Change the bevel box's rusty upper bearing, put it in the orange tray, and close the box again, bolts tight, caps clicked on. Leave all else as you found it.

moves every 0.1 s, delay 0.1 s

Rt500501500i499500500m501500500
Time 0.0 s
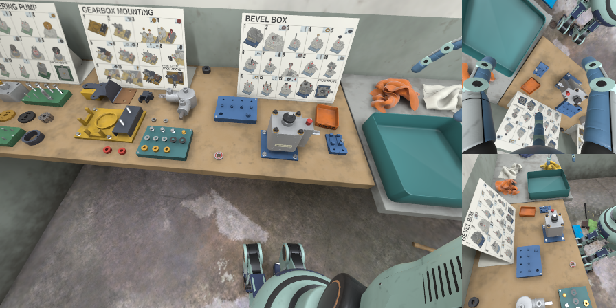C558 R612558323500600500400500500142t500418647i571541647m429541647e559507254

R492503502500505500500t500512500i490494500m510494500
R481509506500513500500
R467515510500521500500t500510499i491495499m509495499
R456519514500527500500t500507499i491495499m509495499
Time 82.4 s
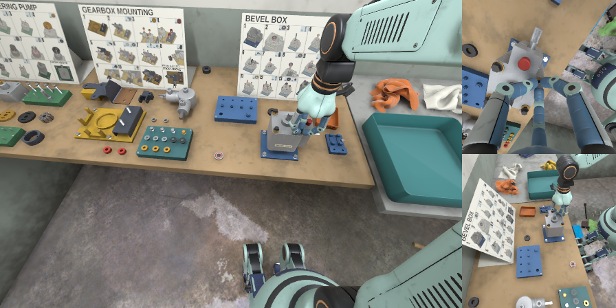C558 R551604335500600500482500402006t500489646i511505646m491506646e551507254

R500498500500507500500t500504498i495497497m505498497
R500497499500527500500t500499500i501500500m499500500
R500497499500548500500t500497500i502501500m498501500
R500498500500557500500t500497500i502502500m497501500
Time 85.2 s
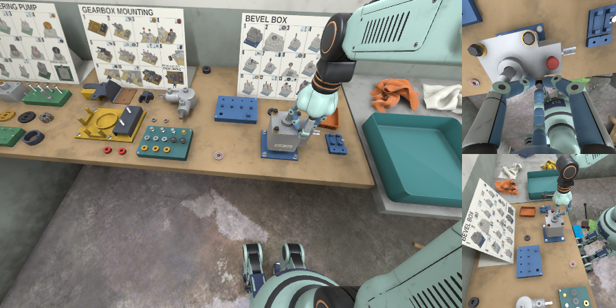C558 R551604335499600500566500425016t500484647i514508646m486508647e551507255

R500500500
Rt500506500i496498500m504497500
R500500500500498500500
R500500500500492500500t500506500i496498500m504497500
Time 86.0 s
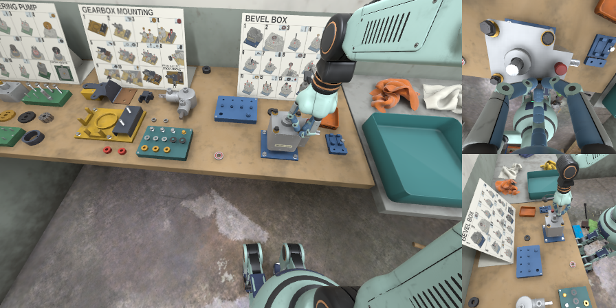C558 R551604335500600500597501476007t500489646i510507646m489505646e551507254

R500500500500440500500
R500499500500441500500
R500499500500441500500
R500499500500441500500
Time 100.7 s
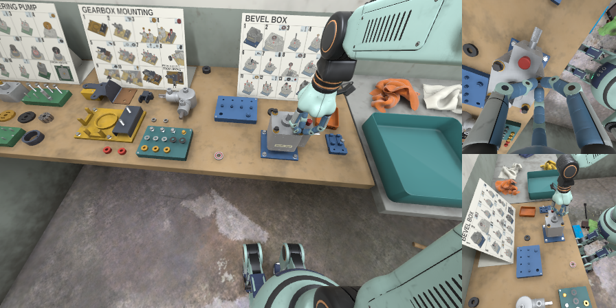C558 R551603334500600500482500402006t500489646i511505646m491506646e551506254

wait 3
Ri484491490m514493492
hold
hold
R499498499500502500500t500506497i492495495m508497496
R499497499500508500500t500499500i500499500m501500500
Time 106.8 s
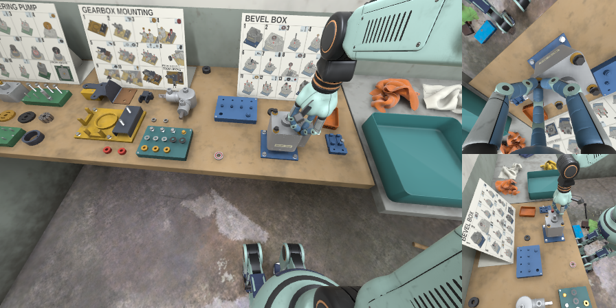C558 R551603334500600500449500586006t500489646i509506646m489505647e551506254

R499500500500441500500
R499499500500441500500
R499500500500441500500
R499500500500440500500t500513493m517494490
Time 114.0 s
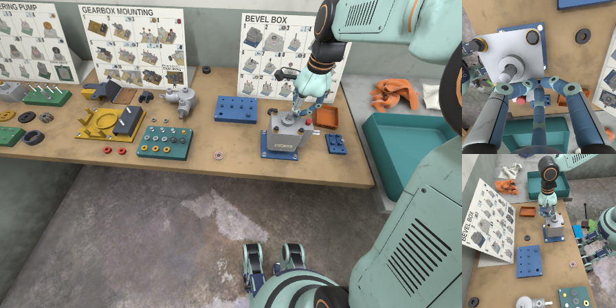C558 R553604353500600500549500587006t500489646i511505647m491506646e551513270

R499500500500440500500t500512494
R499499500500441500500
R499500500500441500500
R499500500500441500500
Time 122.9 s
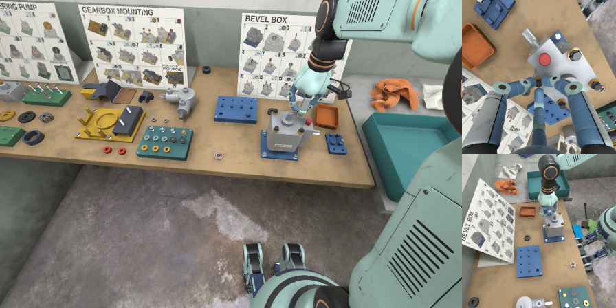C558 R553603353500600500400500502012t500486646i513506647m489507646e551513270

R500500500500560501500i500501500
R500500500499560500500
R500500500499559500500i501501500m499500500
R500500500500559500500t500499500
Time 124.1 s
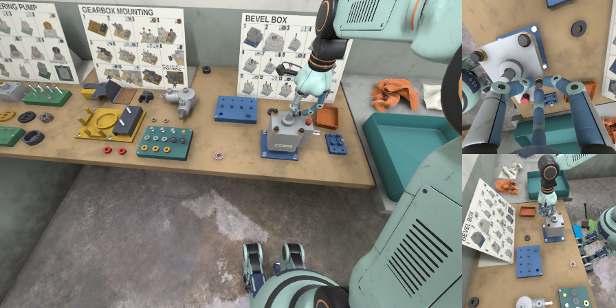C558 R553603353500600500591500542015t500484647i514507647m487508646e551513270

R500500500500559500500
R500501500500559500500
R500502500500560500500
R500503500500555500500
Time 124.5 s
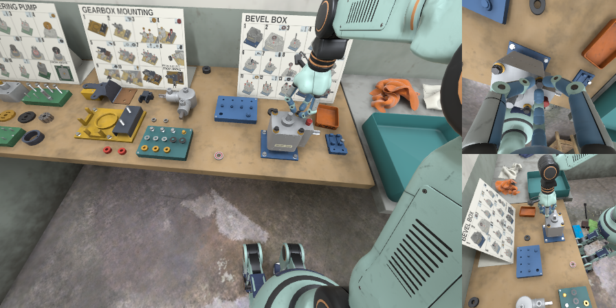C558 R553603353500600500590500456015t500484647i514507647m487508646e551513270

R500502500500535500500
hold
hold
hold
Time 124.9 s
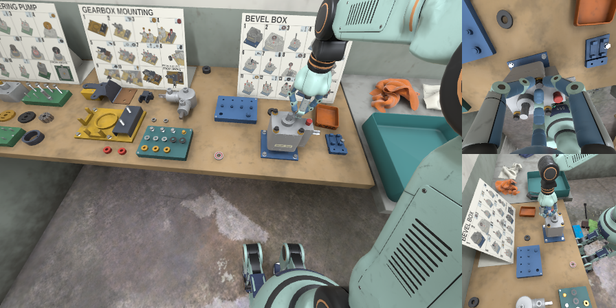C558 R553604353500600500564500423015t500484647i514507647m487508646e551513270

R500500500500498500500t500505500i495498500m504498500
R500500500500493500500
R500500500500473500500t500505500i495498500m504498500
R500500500500452500500t500501500i498499499m501500500
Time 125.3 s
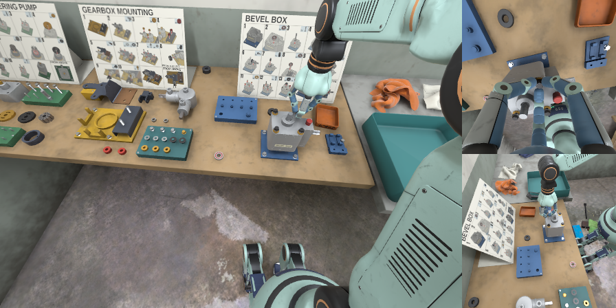C558 R553604353500600500571500430010t500488647i512507648m489506647e551513270

R500500500500442500500t500505497i493495495m507497496
R500500500500441500500t500510494i487491491m513493492
R500500500500440500500t500513493i483489489m517491489
R500500500501440500500i484489490
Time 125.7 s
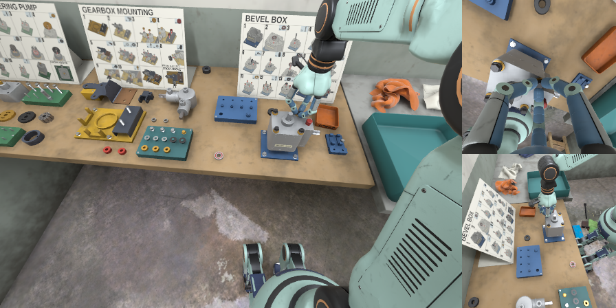C558 R553604353500600500600500508007t500489646i510507646m490505646e551513270

R500500500501441500500i485489490
R500499500500441500500
R499499500500440500500m516492490
R499500500500440500500
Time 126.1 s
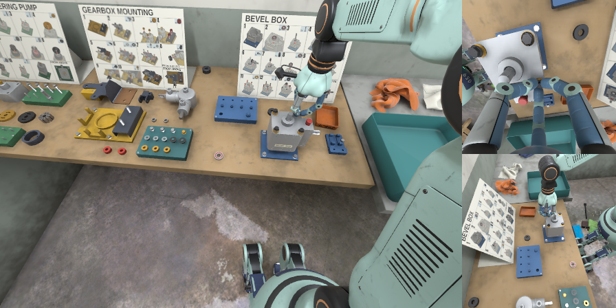C558 R553604353500600500566500575006t500489646i510506646m490505646e551513270

R499499500500440500500
R499499500500440500500
R499500500500441500500
R499500500500440500500i486489491m517493490
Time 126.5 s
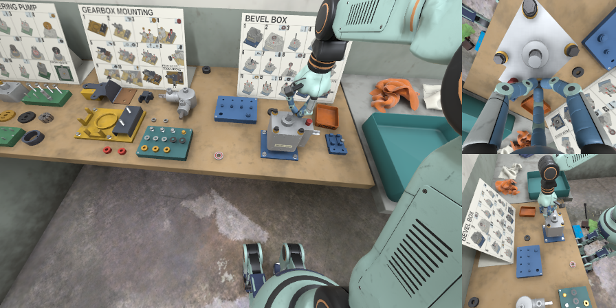C558 R553604353500600500471500596006t500489646i509506646m489505646e551513270

R499499500500441500500
R499499500500441500500
R499500500500441500500
R499500500500440500500
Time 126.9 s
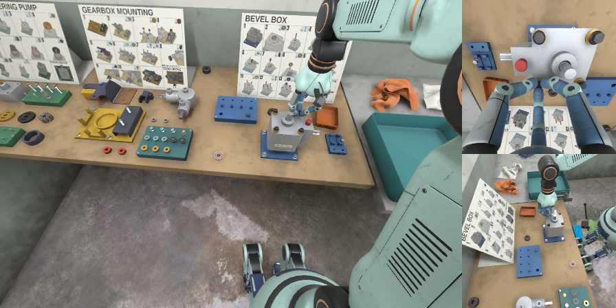C558 R553604353500600500408500538006t500489646i510506646m490505646e551513270

R499500499501440500500
R499500499501441500500
R499499499500440500500
R499500500500441499500
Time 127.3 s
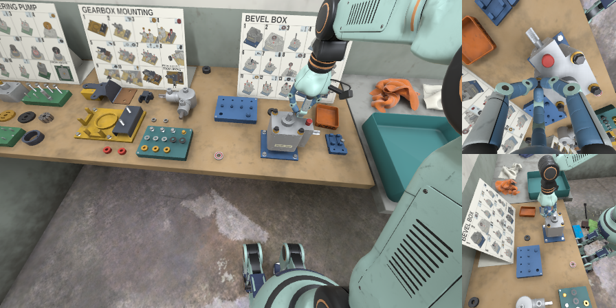C558 R553604353499600500412500452006t500489646i510505646m490505646e551513270

R499500500500440500500
R499499499500444500500
R500500499500465500500
R500500499500487500500
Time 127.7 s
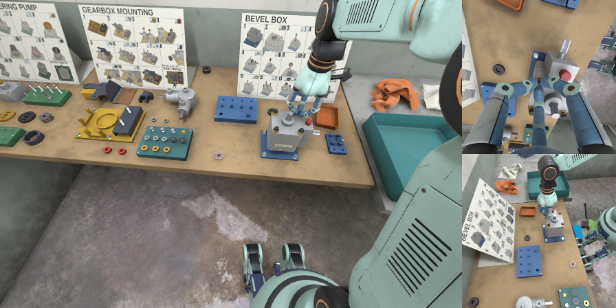C558 R553604353500600500476500403006t500489646i511505647m491505646e551513270

hold
R500500500500500500500
Rt500510495i489492493m512495493
R500499499500502500500t500503499i496497498m504498498
R500498499500508500500t500499500i501500500m499500500
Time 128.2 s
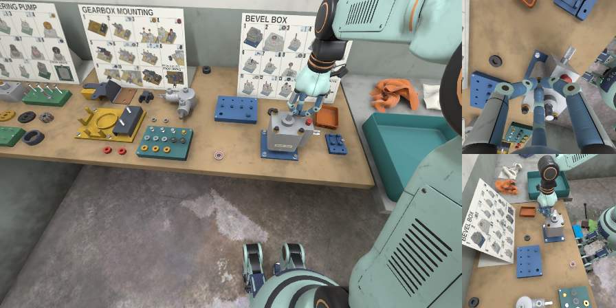C558 R553604353500600500481500402007t500489647i511505647m491505646e551513270

R500497500500528500500t500497500i503502500m497502500
R500497500500548500500
R500499500500557500500
R500500500500560500500t500499500
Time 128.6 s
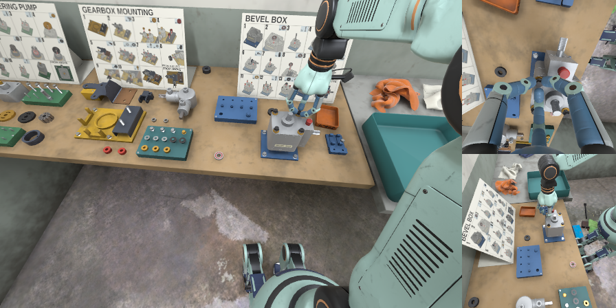C558 R553603353500600500436500423013t500485647i513507647m488507646e551513270

R500500500500559500500
R500500500500559500500
R500500500500559500500i500501500
R500500500500560500500m499501501
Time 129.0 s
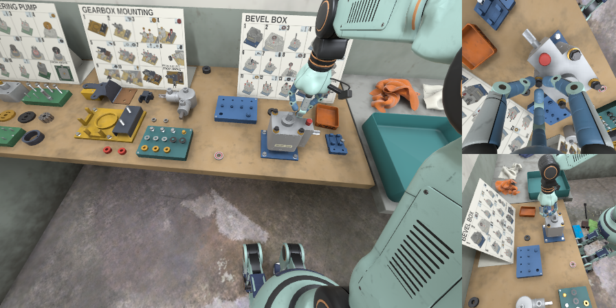C558 R553603353500600500400500502014t500485647i514507647m487507646e551513270

R500500500500560501500
R500500500500560501500
R500500500500559500500
R500500500499559500500
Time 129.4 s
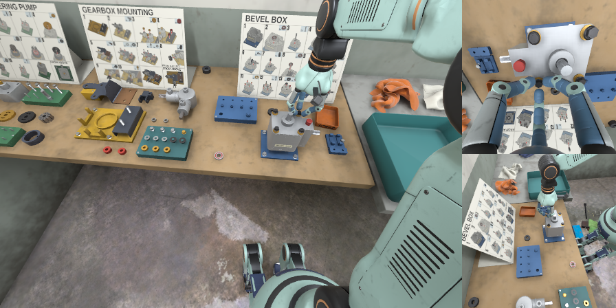C558 R553603353500600500439500579015t500485647i514508647m487508647e551513270

R500500500500560500500
R500500500500559500500
R500500500500559501500
R500500500500560501500
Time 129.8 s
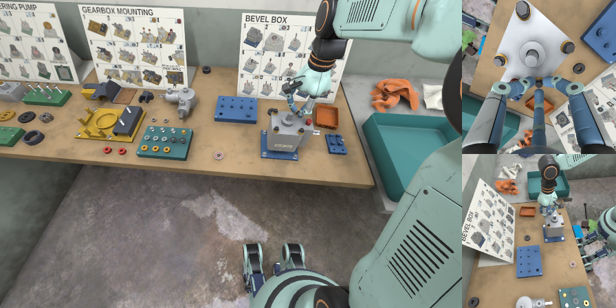C558 R553603353500600500523500597015t500485647i514508647m487508647e551513270

R500500500500560500500
R500500500500559500500
R500500500500559500500
R500500500500559500500
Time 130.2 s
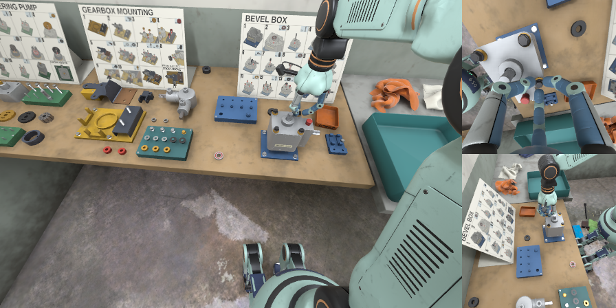C558 R553603353500600500591500542015t500485647i514508647m487508647e551513270

R500500500500559500500
R500500500500559500500
R500502500500559500500
R500503500500556500500
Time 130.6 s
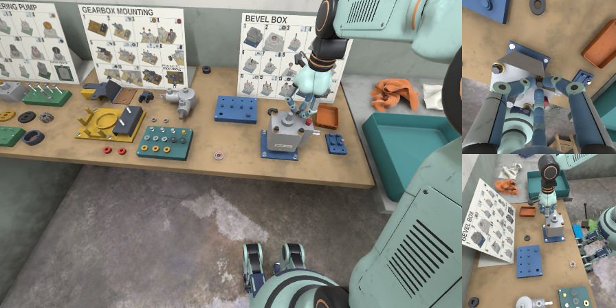C558 R553603353500600500590500456015t500485647i514508647m487508647e551513270

R500502500500534500500
R500501500500512500500
hold
hold
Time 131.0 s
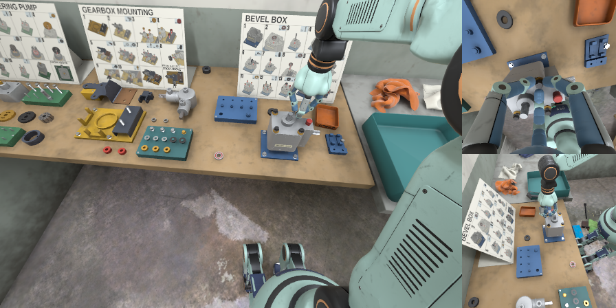C558 R553604353500600500564500423015t500485647i514508647m487508647e551513270

R500500500500498500500t500506500i495497500m505497500
R500500500500492500500
R500500500500472500500t500506500i495497500m505497500
R500500500500452500500t500502499i497498499m502498499
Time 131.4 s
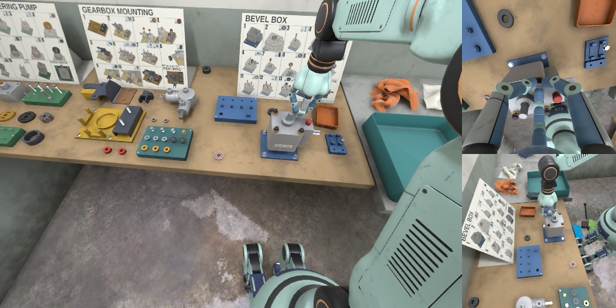C558 R553604353500600500572500430009t500488648i511507648m489506648e551513270

R500500500500443500500t500507496i492494495m509495495
R500500500500440500500t500512493i486490490m515492490
R500500500500440500500t500514492i483488488m518491488
R499500500500440500500i484489489
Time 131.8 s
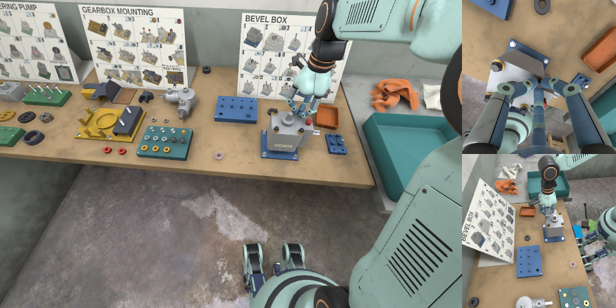C558 R553604353500600500600500507006t500489647i510507647m490505647e551513270

R499499500500440500500
R500499500500441500500
R500499500500440500500i485488489
R499499500500441500500
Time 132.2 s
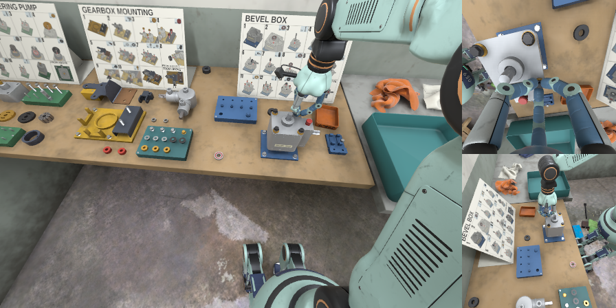C558 R553604353500600500556500583006t500490646i509507647m490505647e551513270

R499499500500441500500
R499499500500440500500
R499499500500441500500
R499499500500440500500
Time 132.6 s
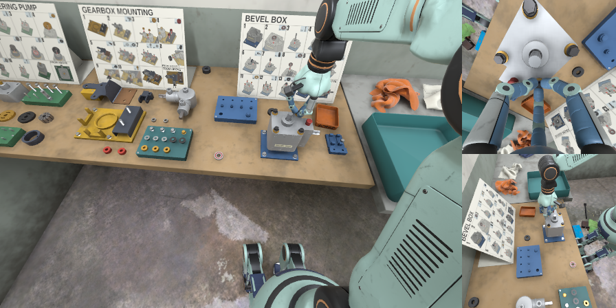C558 R553604353500600500472500596006t500489647i509506647m490505647e551513270

R499499500500440500500
R499499500500440500500i486489490m518493489
R499499500500440500500
R499499500500440500500
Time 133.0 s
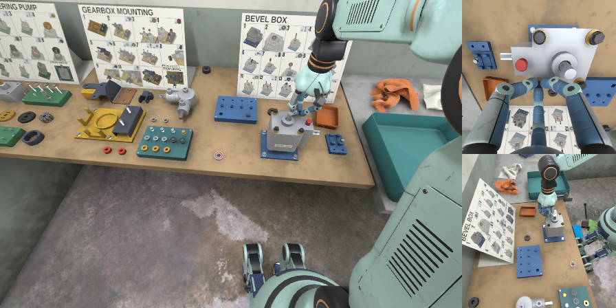C558 R553603353500600500407500538006t500489647i510506646m490505647e551513270

R499499500500441500500
R499499500500441500500
R499499499500441500500
R499499499500440500500
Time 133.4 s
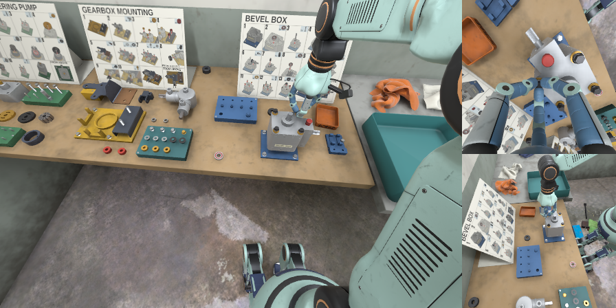C558 R553603353500600500412500452006t500489647i510506647m491505646e551513270

R499499499500440500500
R499499499500445500500
R499499499500465500500
hold
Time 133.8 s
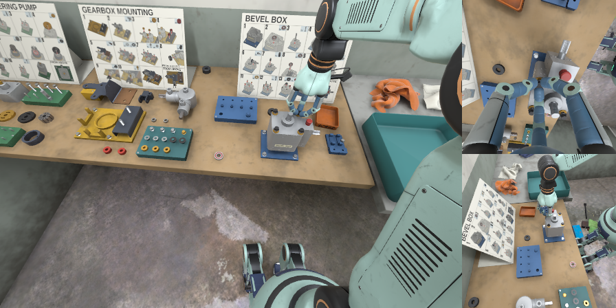C558 R553603353500600500476500403006t500489647i511505647m491506646e551513270

hold
hold
R500498500500502500500t500507497i492494496m508496496
R500497500500508500500t500501500i499500500m500499500
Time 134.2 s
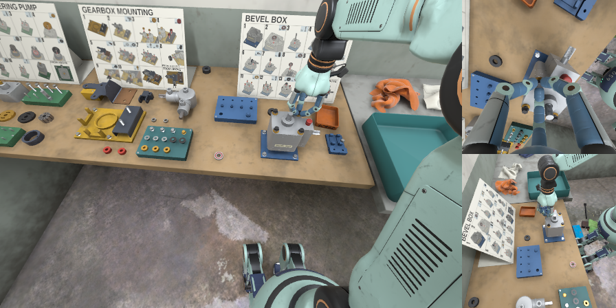C558 R553603353500600500481500402006t500489647i511505647m491506646e551513270

R500497499500528500500t500498500i502501500m498501500
R500497499500548500500t500496499i503502499m497502499
R500498500500558500500t500497499
R500500500500559500500m498501500
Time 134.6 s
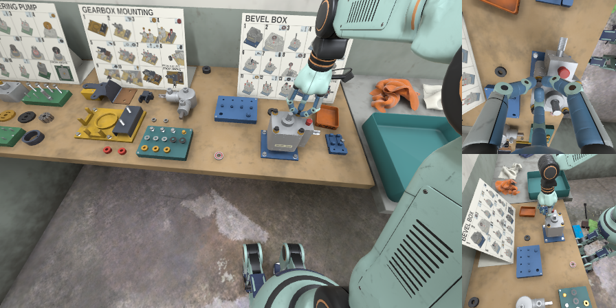C558 R553602353500600500436500423013t500485647i513507647m489507646e551513270

R500500500500560500500
R500500500500559500500
R500500500500560500500m499500500
R500500500500560500500i499500500
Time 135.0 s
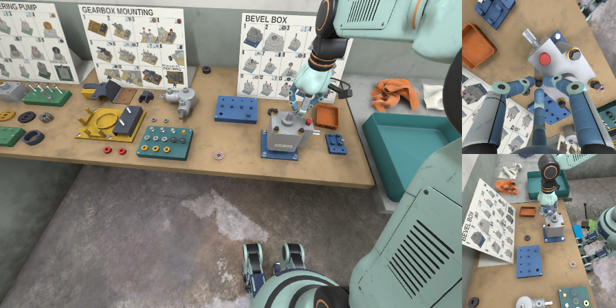C558 R553602353500600500400500502015t500484647i514508647m487508646e551513270

R500500500500560501500
R500500500500560501500
R500500500499559500500
R500500500499559500500
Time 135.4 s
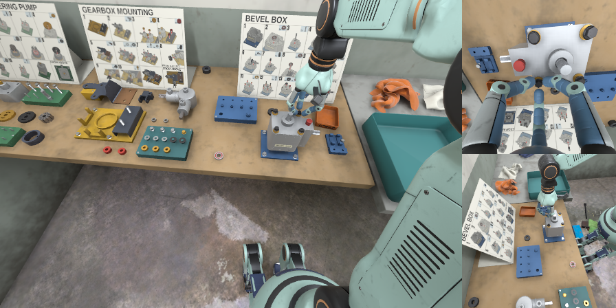C558 R553602353500600500439500579015t500484647i514508646m487508646e551513270

R500500500500560500500
R500500500500559500500
R500500500500559500500
R500500500500559500500
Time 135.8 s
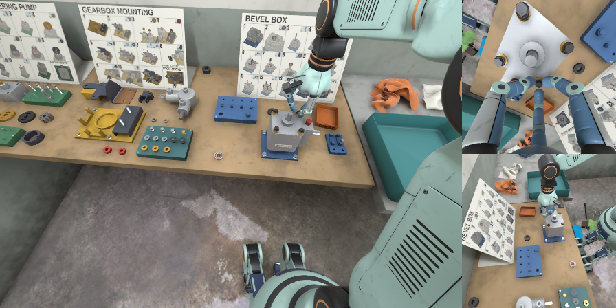C558 R553602353500600500524500597015t500484647i514508646m487508646e551513270

R500500500500559500500
R500500500500559500500
R500500500500559500500
R500500500500559500500
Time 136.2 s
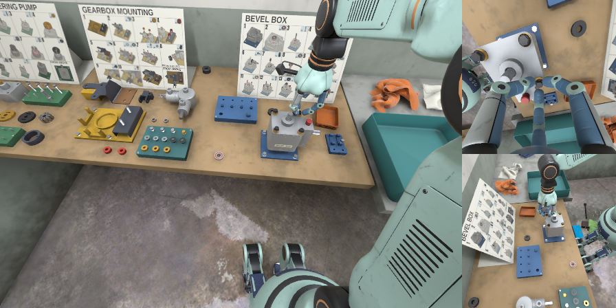C558 R553602353500600500591500542015t500484647i514508646m487508646e551513270

R500500500500559500500
R500500500500560500500
R500502500500560500500
R500503500500555500500
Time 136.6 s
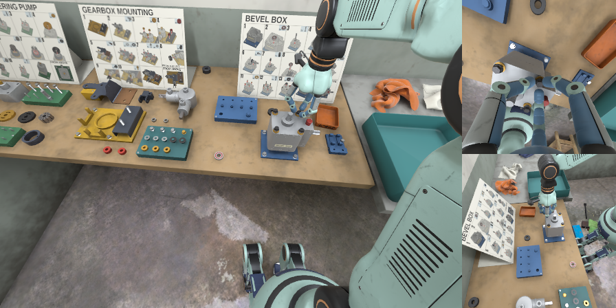C558 R553602353500600500590500456015t500484647i514508646m487508646e551513270

R500502500500535500500
R500501500
R500500500500502500500
hold
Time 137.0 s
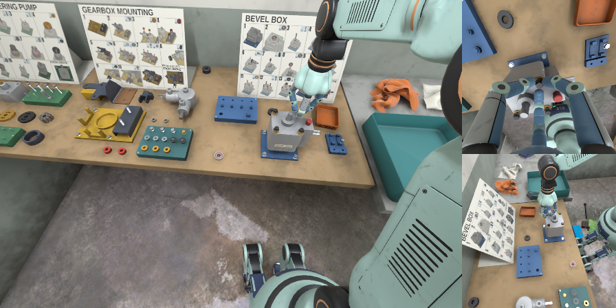C558 R553603353499600500564500423015t500484647i514508646m487508646e551513270

Rt500505500i496498500m504498500
R500500500500498499500
R500500500500492499500t500505500i496498500m504498500
R500500500500472500500t500501499i498499499m501500499
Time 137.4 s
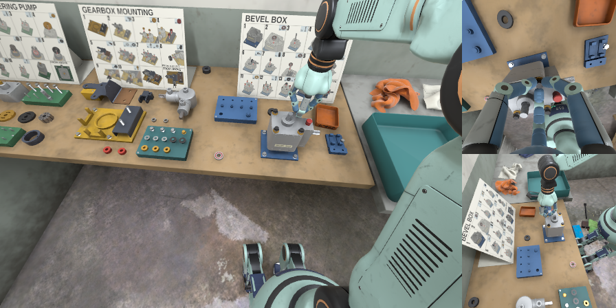C558 R553603353500600500568500427010t500488647i512507647m489507647e551513270

R500501500500452501500t500505497i492495495m507496496
R500501499500443500500t500510494i487491491m512493492
R500500499500442500500t500513493i484489489m516491490
R499499500500441500500i485490490m515492491
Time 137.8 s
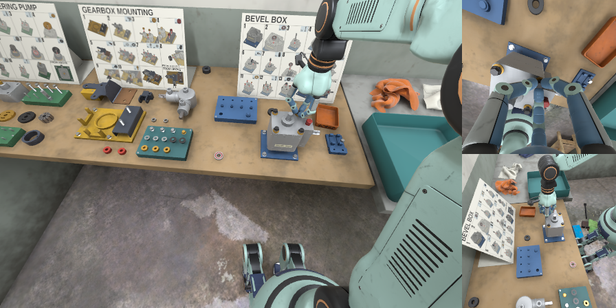C558 R553603353500600500600500496007t500489646i510506646m490505645e551513270

R500499500500440500500
R500499500500440500500t500511494
R500500500500440500500i485489490
R499500500500441500500
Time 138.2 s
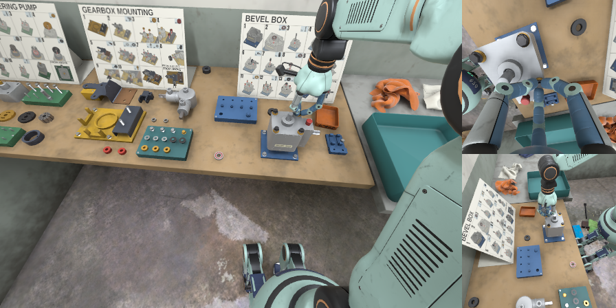C558 R553603353500600500565500576006t500489646i510507646m490505645e551513270

R499499500500441500500
R499499500500440500500
R499499500500441500500
R499500500500441500500
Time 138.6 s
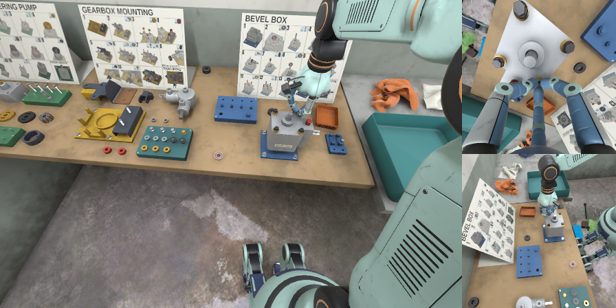C558 R553603353500600500482500598006t500489646i509506646m489505646e551513270

R499500500500441500500i487489491m516493491
R499499500500440500500
R499499500500440500500
R499500500500441500500
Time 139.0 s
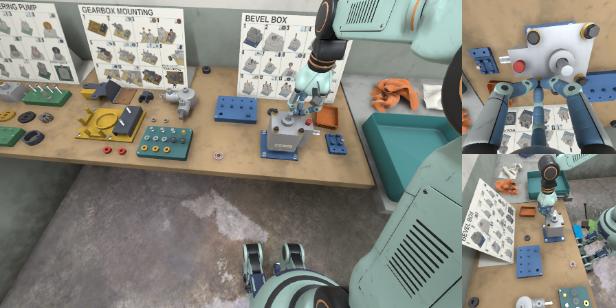C558 R553603353500600500412500547006t500488646i510505646m490505646e551513270

R499500500500441500500
R499499499500441500500
R499499499500441500500
R500500500500441500500m515495491
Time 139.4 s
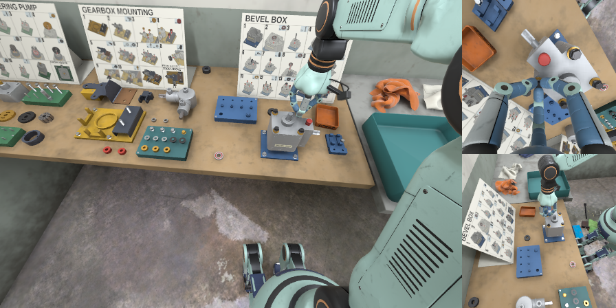C558 R553603353500600500408500462006t500488646i510505646m490505645e551513270

R500499500500440500500
R499498499500440500500
R500497500500445500500t500513493m513493492
R500498500500465500500
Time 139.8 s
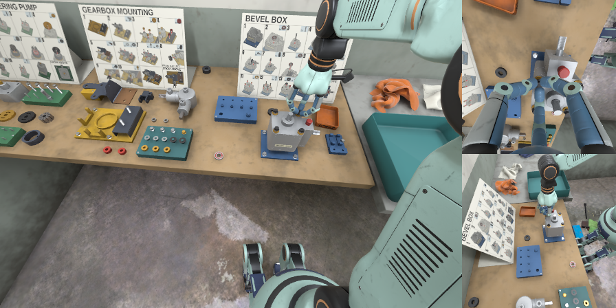C558 R553603353500600500460499408006t500488646i511504646m492506645e551513270

R500499500501487500500
Ri484492491m512492493
hold
Rt500509496i488494493m509494495
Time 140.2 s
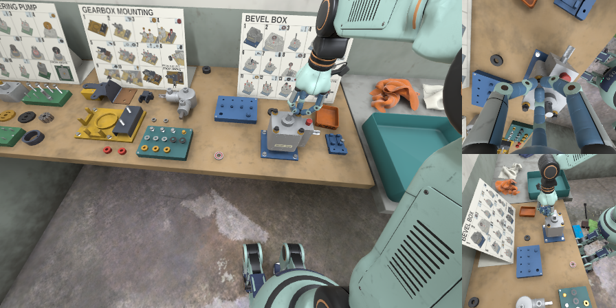C558 R553602353500600500481500402006t500489646i511505646m491506645e551513270

R500501500t500503499i496497498m504498498
R500499500t500499500i501500500m500501500
R499489499500504500500t500497500i503501500m498502500
R497478497500510500500t500496499i503501499m497502499
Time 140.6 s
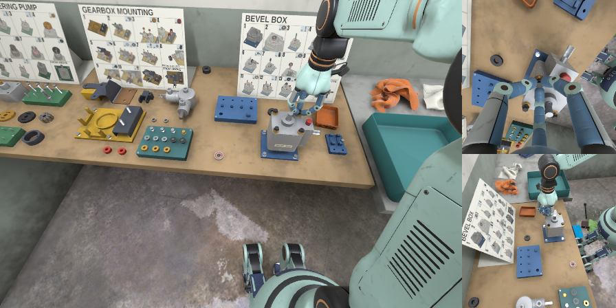C558 R553600353500600500478500402011t500487646i513506647m490507646e551513269

R490475492500526500500
R484479486499541500500t500498500i502502500m497501500
R482488484499541500500t500498501
R484496486500533500500i501502501m497500502
